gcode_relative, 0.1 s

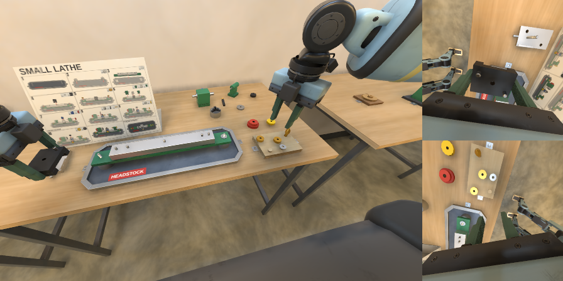R 467 -282 191, 1 1 -100, -89 -46 -1, 37. L 505 359 131, 1 -1 -100, 100 1 1, 80. Base. Head -13 46. Camera 196 -17 441, 67 -15 -72, -22 -98 0

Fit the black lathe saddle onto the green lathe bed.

T2 G91 G1 X0.0 Y0.0 Z0.0 A0.0 B0.0 C0.0 S69.9
M100 (base) 4.1 -16.4 0.0
